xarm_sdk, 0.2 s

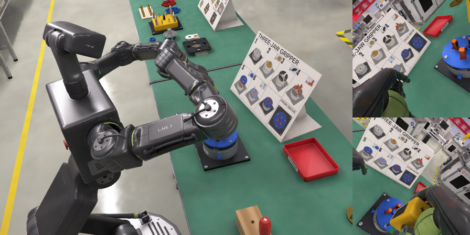R 400 -89 259, -1 3 -100, 98 -21 -2, 36, tips 16 22 124, 21 73 126, 4 72 125, -12 65 122, -27 67 110. L 484 99 153, 0 0 -100, -87 50 0, 64, tips 15 7 124, 15 -100 125, 6 -43 75, -10 -40 67, -21 -39 59. Base. Camera -41 -980 1003, 27 73 -63, 89 -44 -12
right.set_servo_cartesian([399.6, -89.4, 259.3, -179.1, -1.5, 77.6])
right.set_gripper_position(315)
right.move_thumb(15.5, 21.8, 124.0)
right.move_index(20.9, 72.8, 125.5)
right.move_middle(4.2, 71.9, 125.5)
right.move_ring(-12.4, 64.8, 121.7)
right.move_little(-27.2, 67.3, 109.6)
left.set_servo_cartesian([483.8, 98.5, 153.1, -179.8, 0.0, -119.8])
left.set_gripper_position(568)
left.move_thumb(15.2, 7.1, 124.3)
left.move_index(15.5, -100.5, 125.1)
left.move_middle(5.9, -43.5, 74.6)
left.move_ring(-10.2, -39.8, 66.9)
left.move_little(-21.0, -39.1, 59.2)
base.move(0.0, 0.0, 0.0)

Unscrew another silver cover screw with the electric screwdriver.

right.set_servo_cartesian([398.9, -90.1, 266.2, -178.8, -1.2, 77.7])
right.set_gripper_position(180)
right.move_thumb(19.1, 59.9, 110.0)
right.move_index(20.2, 46.0, 117.5)
right.move_middle(3.9, 58.5, 121.3)
right.move_ring(-12.3, 64.7, 121.7)
right.move_little(-27.0, 67.3, 109.6)
left.set_servo_cartesian([484.3, 98.4, 152.8, -179.8, -0.1, -119.8])
left.set_gripper_position(570)
left.move_thumb(15.1, 7.3, 124.0)
left.move_index(15.4, -100.4, 125.2)
left.move_middle(6.1, -43.8, 73.8)
left.move_ring(-10.2, -39.7, 66.7)
left.move_little(-20.7, -39.1, 59.2)
base.move(0.0, -0.2, 0.0)
